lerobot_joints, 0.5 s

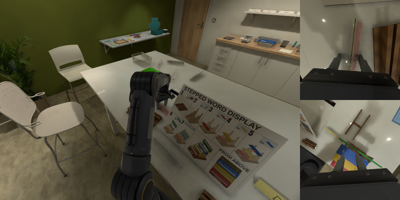R joints 27 10 18 56 -9 100 -55, 447 -388 338, 23 20 -95, 65 -76 0, 34. L joints 24 37 -13 68 -10 65 -128, 490 516 12, 0 0 -100, -99 13 0, 54. Torso joints 592. Base. Head 51 40. Camera 25 66 616, 48 60 -65, 78 -62 0
{"right_j1.pos": 26.6, "right_j2.pos": 10.2, "right_j3.pos": 18.0, "right_j4.pos": 55.8, "right_j5.pos": -9.0, "right_j6.pos": 99.7, "right_j7.pos": -54.8, "right_grip.pos": 31, "left_j1.pos": 24.2, "left_j2.pos": 36.9, "left_j3.pos": -12.9, "left_j4.pos": 67.9, "left_j5.pos": -9.7, "left_j6.pos": 64.8, "left_j7.pos": -128.0, "left_grip.pos": 49, "t1.pos": 592.4, "forward.pos": 0.0, "left.pos": 0.0, "turn_left.pos": 0.0, "pan.pos": 51.4, "tilt.pos": 40.2}

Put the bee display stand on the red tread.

{"right_j1.pos": 26.6, "right_j2.pos": 10.1, "right_j3.pos": 18.0, "right_j4.pos": 55.8, "right_j5.pos": -9.0, "right_j6.pos": 99.7, "right_j7.pos": -54.8, "right_grip.pos": 31, "left_j1.pos": 23.7, "left_j2.pos": 35.2, "left_j3.pos": -12.8, "left_j4.pos": 66.7, "left_j5.pos": -10.0, "left_j6.pos": 67.9, "left_j7.pos": -128.0, "left_grip.pos": 46, "t1.pos": 592.3, "forward.pos": 0.2, "left.pos": 0.1, "turn_left.pos": 0.0, "pan.pos": 51.3, "tilt.pos": 40.2}
